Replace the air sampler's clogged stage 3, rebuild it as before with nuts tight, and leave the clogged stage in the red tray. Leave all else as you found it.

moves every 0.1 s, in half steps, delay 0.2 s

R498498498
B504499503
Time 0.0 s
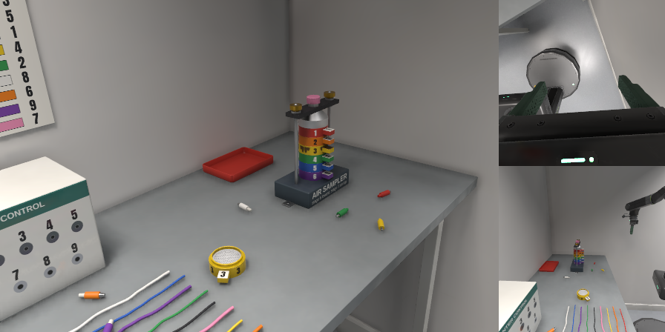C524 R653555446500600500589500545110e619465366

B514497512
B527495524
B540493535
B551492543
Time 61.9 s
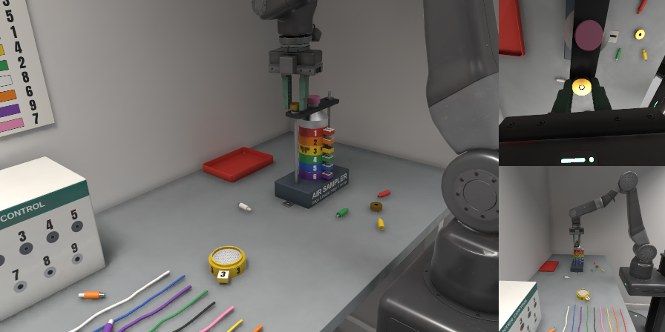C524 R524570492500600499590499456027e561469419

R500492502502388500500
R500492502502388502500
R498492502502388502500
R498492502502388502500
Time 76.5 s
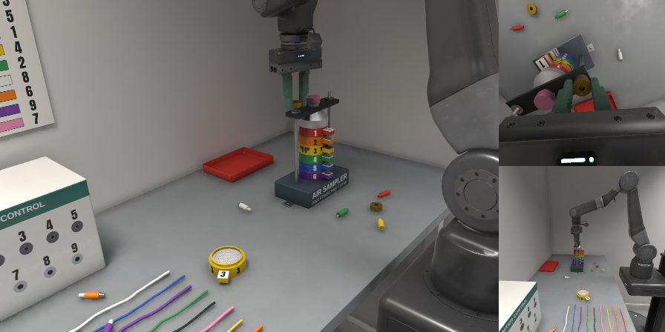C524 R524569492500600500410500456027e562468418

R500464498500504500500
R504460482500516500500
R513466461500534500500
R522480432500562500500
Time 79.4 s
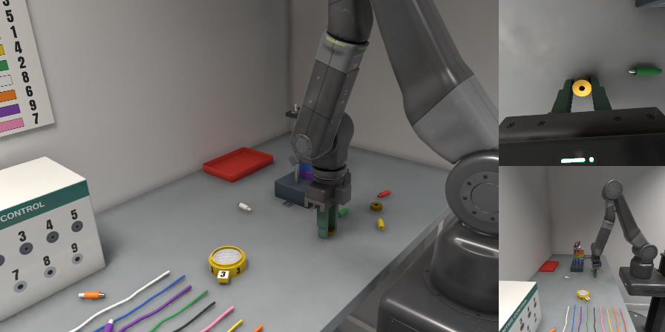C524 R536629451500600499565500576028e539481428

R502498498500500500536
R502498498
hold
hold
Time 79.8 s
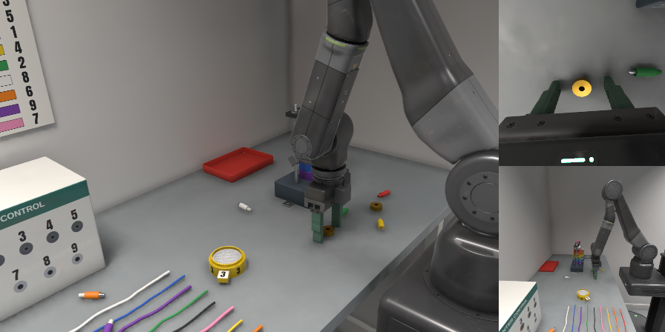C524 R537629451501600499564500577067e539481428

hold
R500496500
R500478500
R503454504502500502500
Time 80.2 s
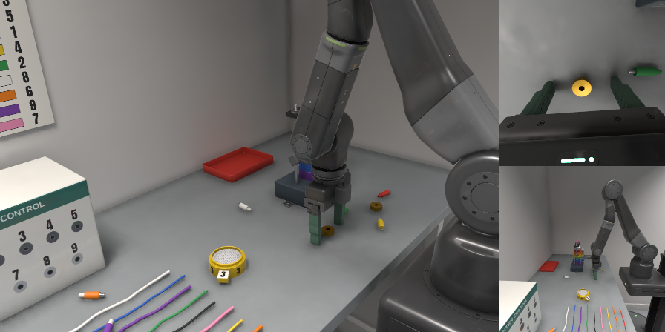C524 R536629451501600499564500577086e539481428

R513426524509502509500
R525408547516502518500
R536406569521502527500
R542414586526504531500
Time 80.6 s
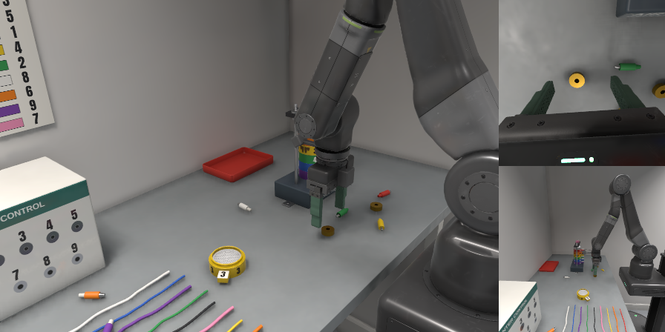C524 R539614457493600506565500576086e555471419

R545418594530504532500
R543418594530504532500
R531424594532504534500
R511436596534504534500
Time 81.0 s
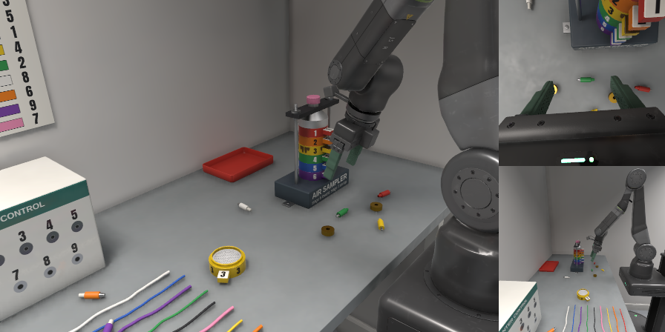C524 R548596476470592526567501574086e575464410

R472466595532504532500
R439496587527502529500
R433516570518500518500
R446522550
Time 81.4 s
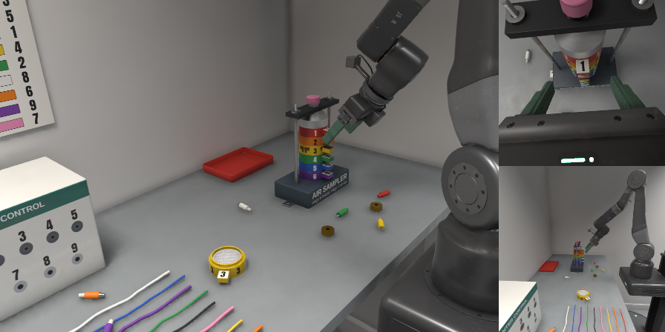C524 R544588496451574546569500572086e578466417

R458520533
R467516522500500500500
R482510512
R494502501
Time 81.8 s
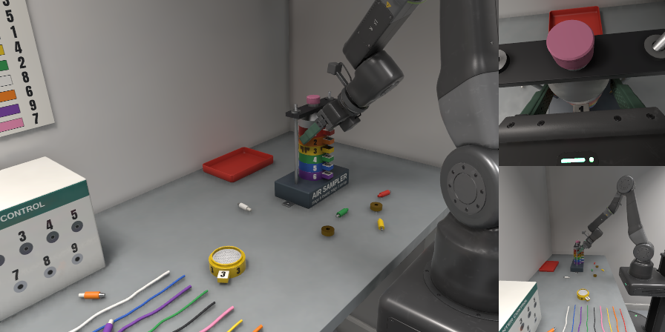C524 R535592506449571549569500572086e574470428

R498498498
hold
hold
hold
R500500498
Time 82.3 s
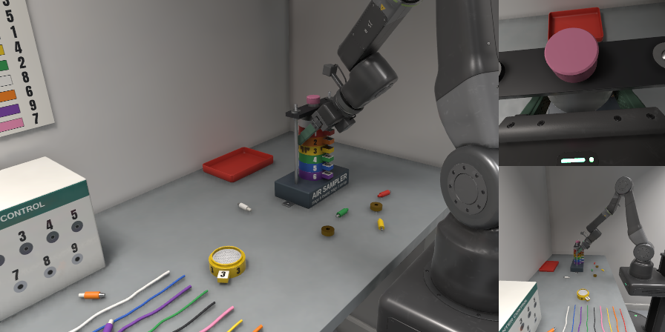C524 R534593506449571549569500572086e573470429

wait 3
R500500498500500500460
R500500498500500500460
R500498498500500500460
hold
R498498498500500500460
R498498498500500500490
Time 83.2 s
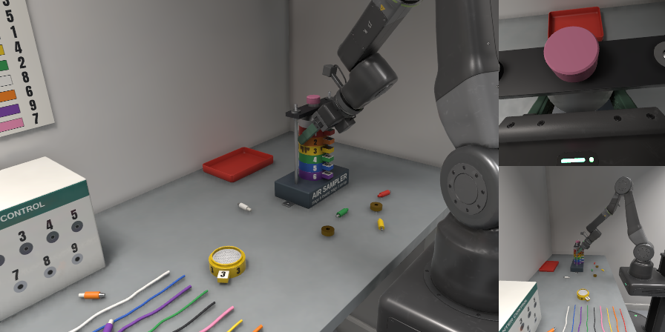C524 R534593506449571549569500572072e573470429

R500492498500500500490
R500482498502500500490
R500472498
R500464498
R502458498
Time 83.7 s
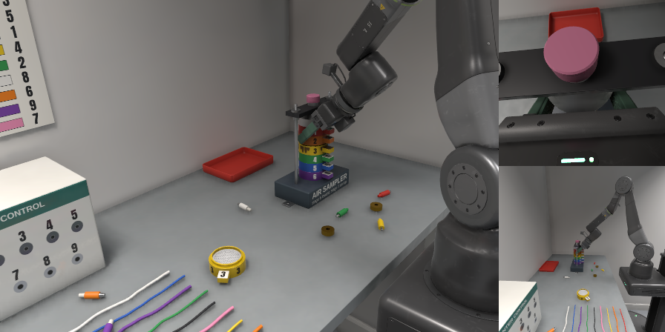C524 R534591506449571549569500572072e573469427

R502456496
R512464485
R528478469
R552490456
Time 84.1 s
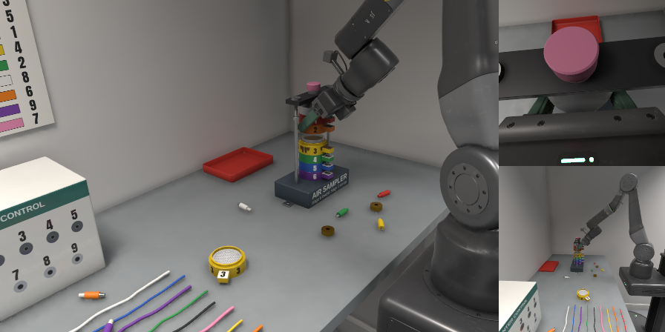C524 R534583506449571549569500572072e575466419

R573496448
R585502464
R589510499
R588518535
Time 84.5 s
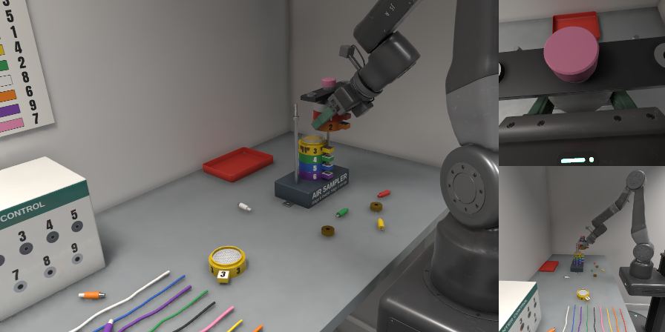C524 R544581498449571549570499572072e580464412

R586522559
R582520568
R582520568
R580522568
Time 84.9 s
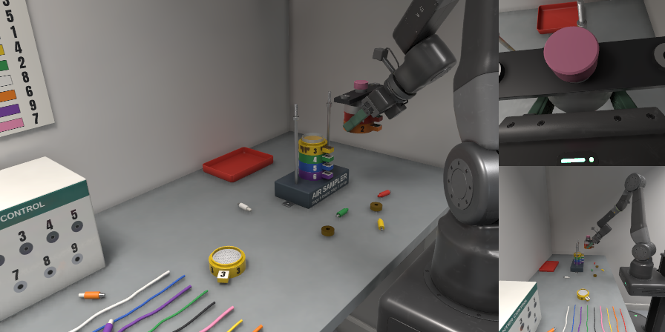C524 R565585505449571549569500572072e587468424

R576526572
R558538573
R534554573
R502568567
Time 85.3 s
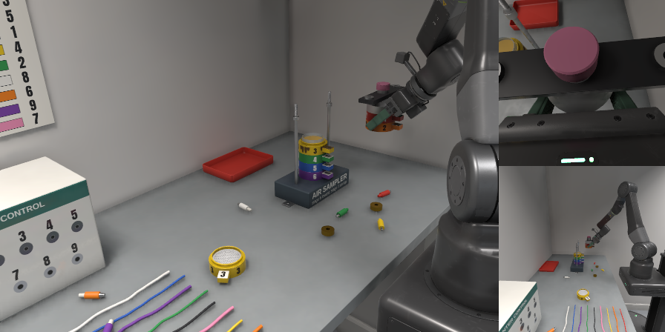C524 R582591521449571549569500572072e595475441

R475576557
R460582546
R459586535
R471578523
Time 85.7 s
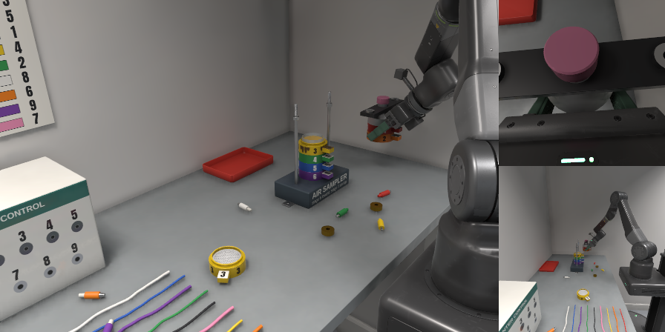C524 R581607535449571549569500572072e596488459

R485566508
R494548499
R498530496
R500512496
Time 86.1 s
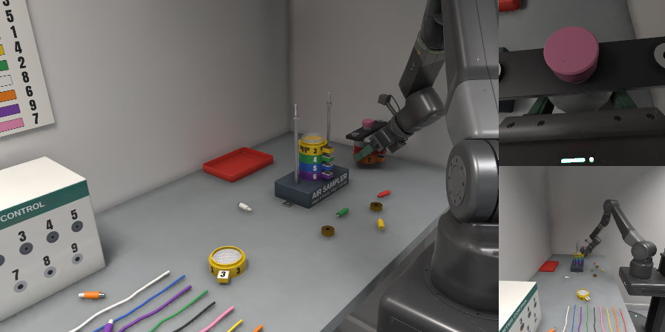C524 R577624540449571549569500572072e596499470

R500502496
hold
hold
R498500498500500500515
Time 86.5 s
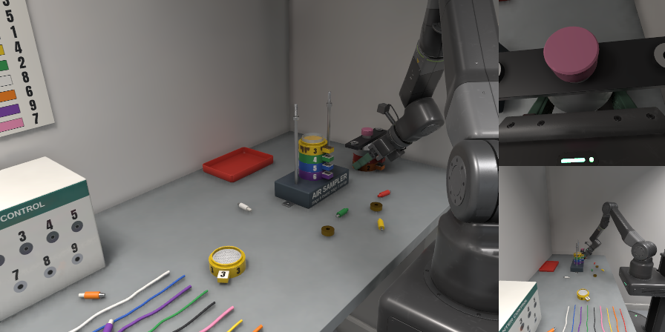C524 R577627540449571549570500572072e596500471

hold
hold
hold
R500498498
hold
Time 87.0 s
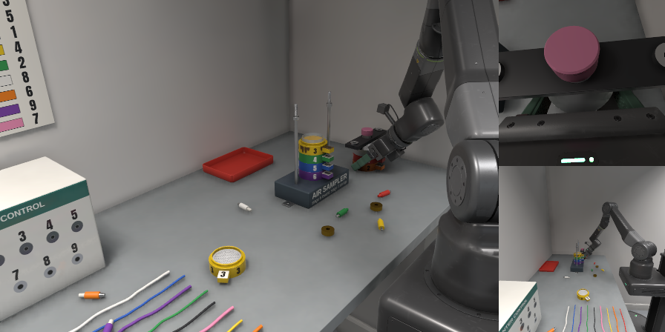C524 R576627540449571549570500572087e596500471

R507492491
R519482480
R532466466
R546454453
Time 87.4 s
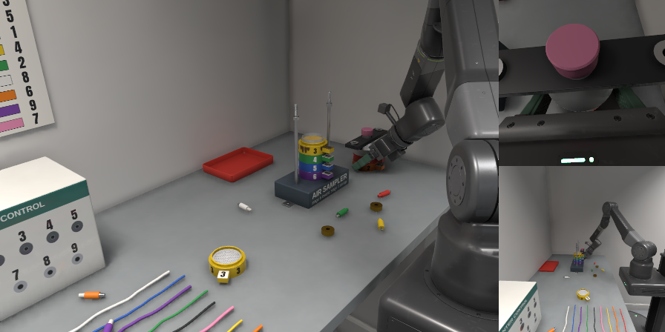C524 R577626539449571549570500572087e597500471

R548432453498502498500
R536406466495508495500
R523386479491512491500
R514380488489514491500
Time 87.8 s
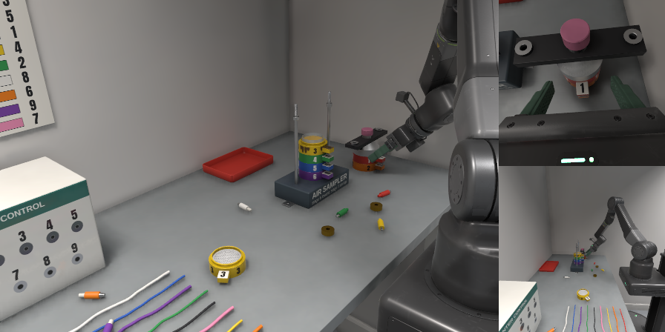C524 R588612530452572549571500570087e600487457

R509376493487516490500
R507374493487516488500
R502378486485518488500
R493388475481522488500
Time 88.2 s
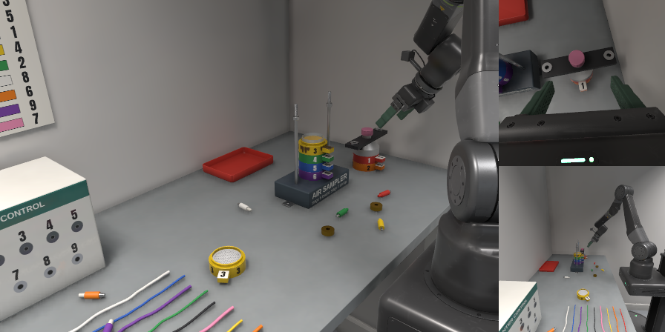C524 R590585527463580547579500562087e592472436

R473418456476528485500
R450464431470536482500
R432504413466540482500
R425526406463540486500
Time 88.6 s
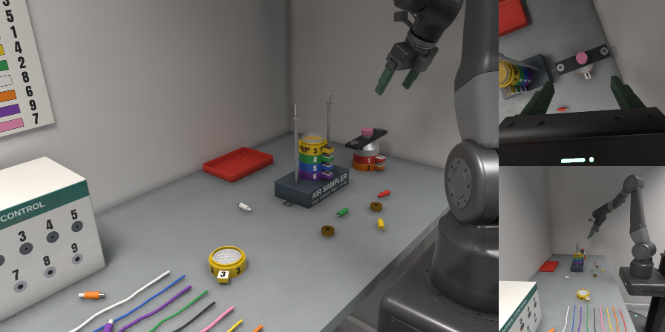C524 R585568518481591537590501544087e584466418

R421534406463538489500
R419538406463538491500
R410536425465536494500
R398532459470528496500
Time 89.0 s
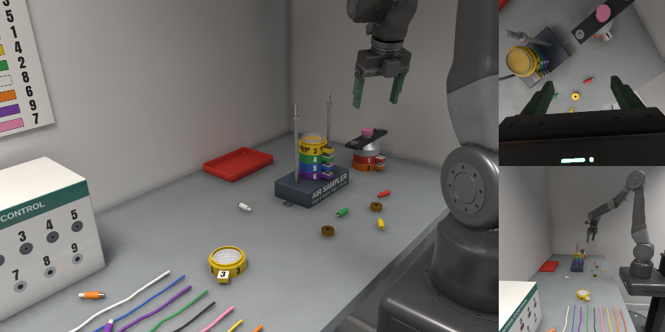C524 R568575498498599515599500517087e577465413

R389526505480518500500
R390520543490510503500
R406530557
R434550548
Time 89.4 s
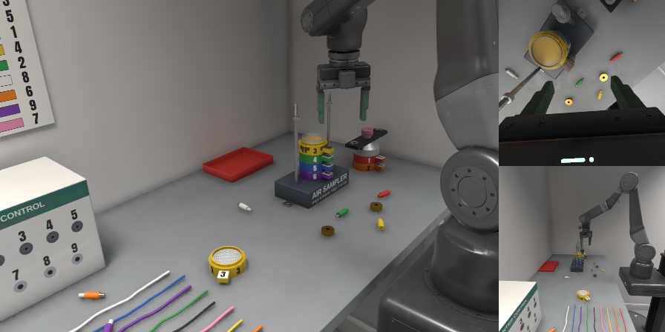C524 R545580497501600500600499502087e566469424

R460562529
R484562512
R498556502
R500548498
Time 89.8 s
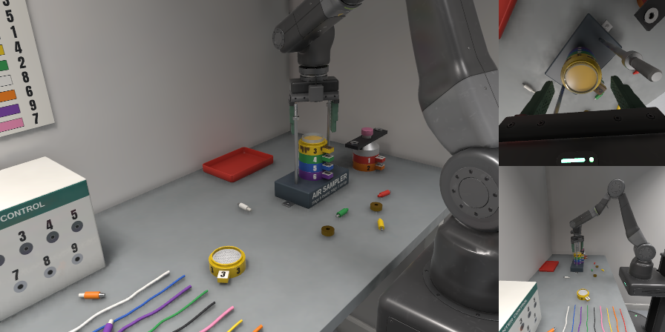C524 R535592505500600499600500502087e558476436

R500532498
hold
hold
R500498498
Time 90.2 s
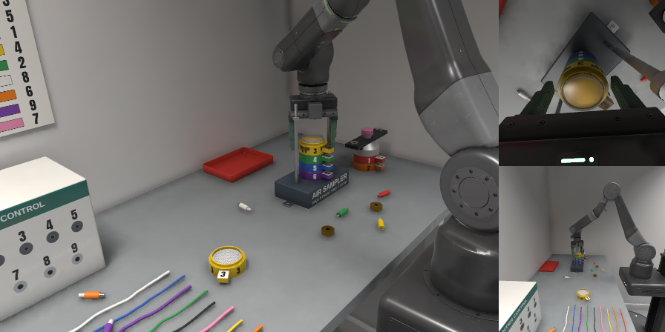C524 R535600505500600499600500502087e556479439

hold
R500500498500500500460
R502498498500500500460
R502498498500500500460
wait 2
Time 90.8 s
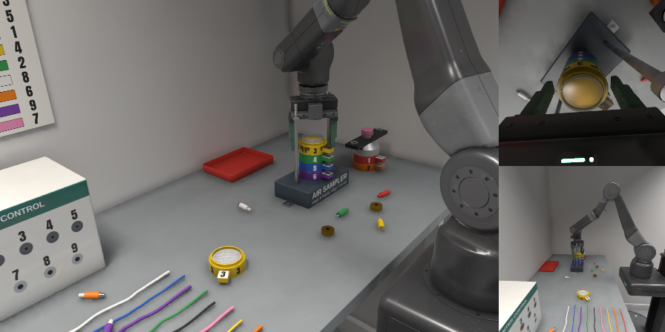C524 R535600505500600499600500502087e556479439

R500498498502500500460
R500498498502500500490
R500498498500500500490
R500492498500500500490
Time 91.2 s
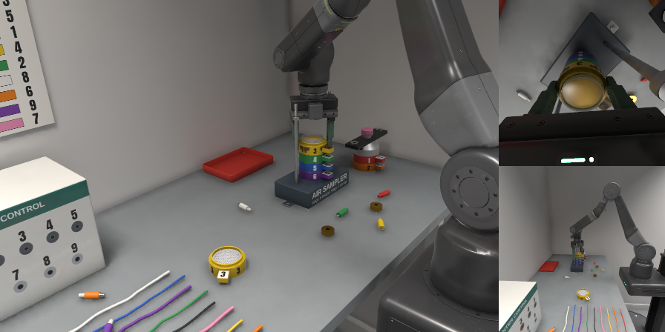C524 R535600505500600500600500502071e556479439

R500480498
R500458498
R500434500
R484426512500496500500
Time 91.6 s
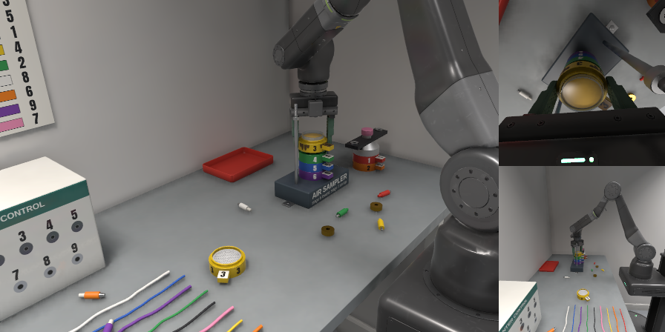C524 R535596505500600500600500502071e557477437

R460436533500488500500
R433456556500482500500
R415476572500476500500
R411492572500470500500
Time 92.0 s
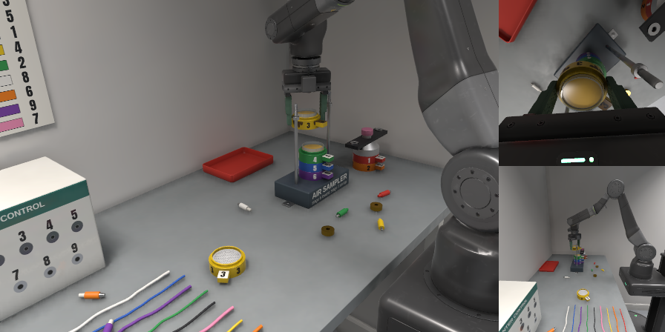C524 R527582512500600500600500509071e555478437

R418500561500462500500
R432506546502450500500
R446512534502436502500
R450516528500424502500
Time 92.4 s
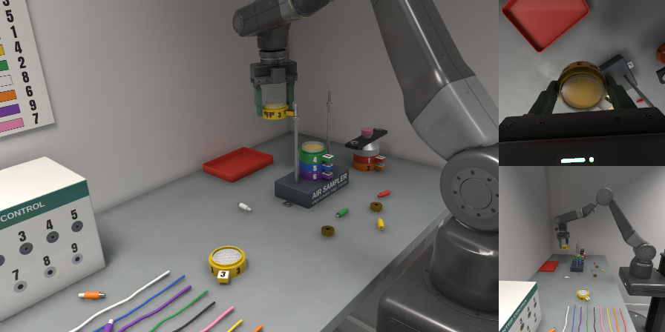C524 R510582526501600500593500538071e545489447

R452516532500418500500
R451518540502416500500
R448520544502414500500
R444538546500422500500
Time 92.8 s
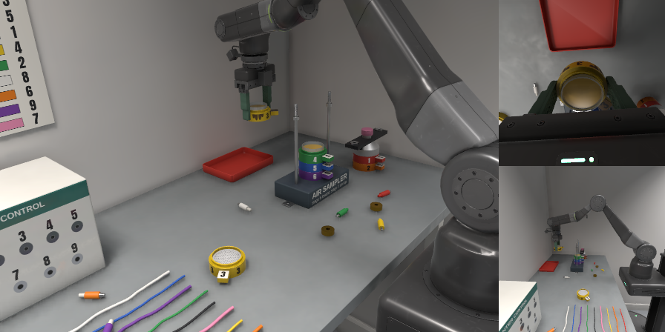C524 R499586534500600500555500583071e537499454

R440566547500438500500
R449576540500458502500
R467560526502480502500
R484534512502494500500
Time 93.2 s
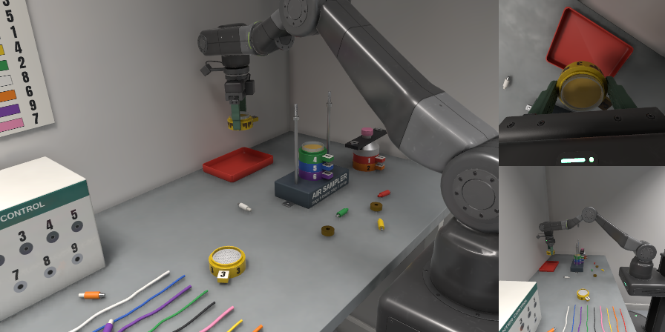C524 R487599544501600499511501599071e528518464

hold
hold
R500496498
R500498498
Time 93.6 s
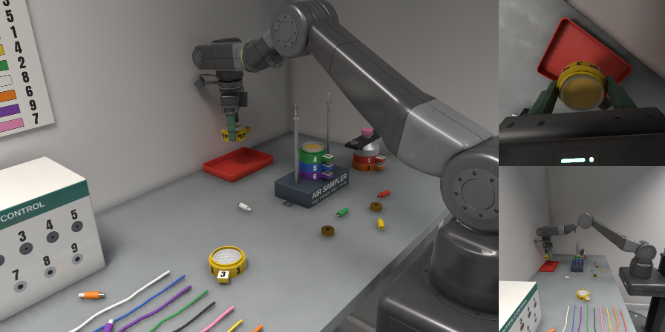C524 R484604545500600500509500600071e526522465

R500508498
R502522498
R502546498
R500574500
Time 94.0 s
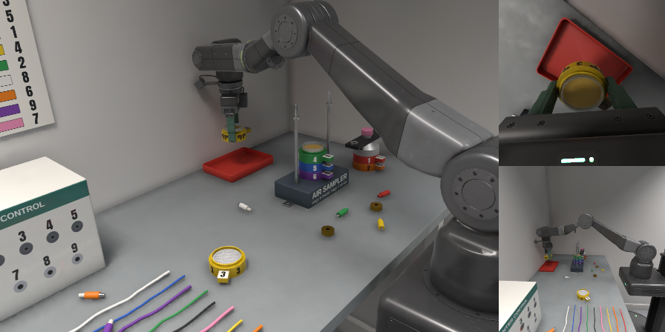C524 R484606546501600500509500600071e526524466

R500584500
R500574498
R502552498502500502500
R502532498
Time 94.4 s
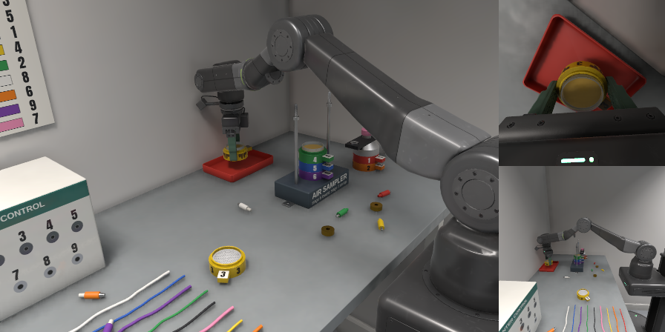C524 R484623546501600500509500600071e524531468

R500516498
hold
hold
hold
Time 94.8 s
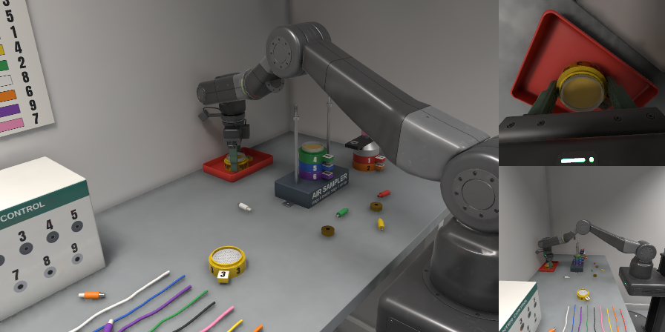C524 R484627546500600500509500600071e523533469

R500500498500500500511
hold
hold
hold
R502490498
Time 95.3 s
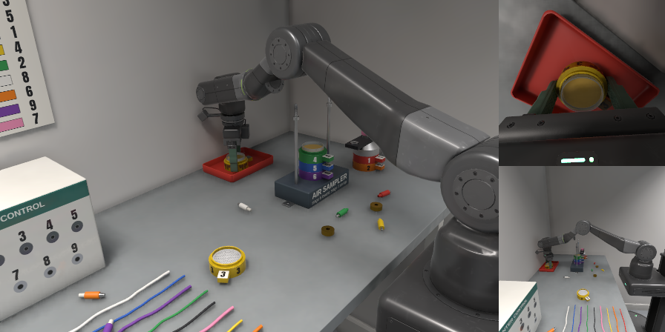C524 R484628546500600500509500600082e523534469

R502478498
R502470498
R502468498
R502474500
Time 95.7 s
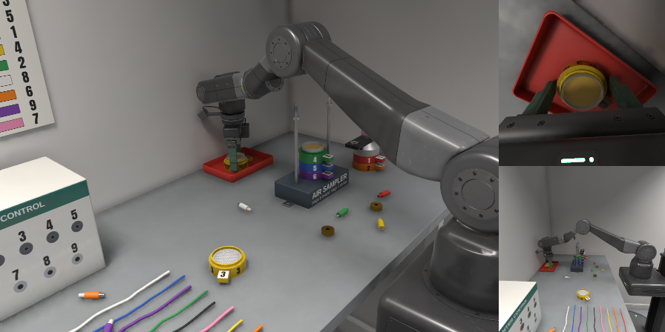C524 R484625546500600500509500600082e524531469

hold
R500496498
hold
hold
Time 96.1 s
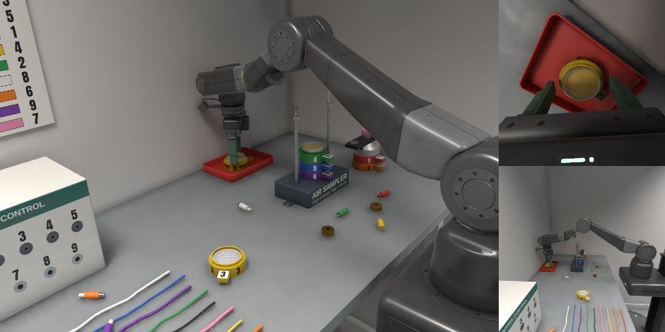C524 R485621546500600500509500600082e524530468

R500498498500500500497
hold
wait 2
R502498498500500500497
hold
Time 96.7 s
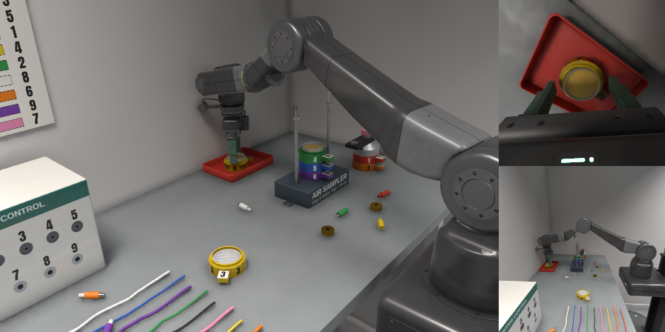C524 R484621546500600500509500600079e524530468

R500498498500500500497
hold
R500498498500500500497
hold
